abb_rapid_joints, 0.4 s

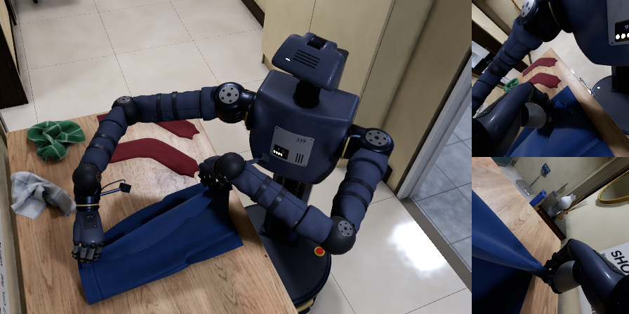R joints 68 67 -62 87 93 -48 -35, 633 -378 915, 31 -5 -95, 70 69 19, 1, tips 15 31 124, 21 47 125, 2 46 125, -13 47 121, -28 49 109. L joints 88 0 -72 96 113 -79 -37, 307 -153 994, 0 1 -100, 70 72 0, 0, tips 14 -41 124, 22 -54 126, 3 -53 127, -13 -47 121, -28 -49 109. Torso joints 594. Base. Camera 1088 164 2046, -63 -22 -74, -39 92 6
T_ROB_R: MoveAbsJ [67.8,66.9,-61.6,86.7,93.1,-48.3,-35.2], vmax, fine, tool0;
T_ROB_R: g_MoveTo 1.1;
T_ROB_R: Set_thumb [15.4,30.7,123.5];
T_ROB_R: Set_index [21.4,47.3,124.7];
T_ROB_R: Set_middle [2.5,46.3,125.0];
T_ROB_R: Set_ring [-12.5,47.0,121.5];
T_ROB_R: Set_little [-27.8,49.1,109.4];
T_ROB_L: MoveAbsJ [88.4,-0.1,-71.7,96.0,112.6,-79.0,-36.8], vmax, fine, tool0;
T_ROB_L: g_MoveTo 0.0;
T_ROB_L: Set_thumb [14.4,-41.3,124.4];
T_ROB_L: Set_index [22.2,-53.8,126.0];
T_ROB_L: Set_middle [3.5,-52.6,126.7];
T_ROB_L: Set_ring [-12.6,-47.2,121.3];
T_ROB_L: Set_little [-28.0,-49.3,109.3];
Set_torso [594.0];
Set_base [0.0,0.0,0.0];

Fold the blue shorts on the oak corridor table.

T_ROB_R: MoveAbsJ [62.7,71.0,-61.6,87.8,99.7,-43.1,-43.1], vmax, fine, tool0;
T_ROB_R: g_MoveTo 0.0;
T_ROB_R: Set_thumb [18.9,61.1,111.3];
T_ROB_R: Set_index [19.1,30.0,115.8];
T_ROB_R: Set_middle [4.8,38.2,120.8];
T_ROB_R: Set_ring [-12.4,47.3,121.1];
T_ROB_R: Set_little [-27.7,49.6,109.3];
T_ROB_L: MoveAbsJ [90.8,-3.5,-83.0,97.4,112.7,-66.0,-36.5], vmax, fine, tool0;
T_ROB_L: Set_thumb [19.5,-74.0,108.0];
T_ROB_L: Set_index [19.0,-35.3,117.1];
T_ROB_L: Set_middle [4.8,-41.0,120.5];
T_ROB_L: Set_ring [-12.5,-47.9,122.0];
T_ROB_L: Set_little [-27.9,-49.3,109.3];
Set_torso [596.6];
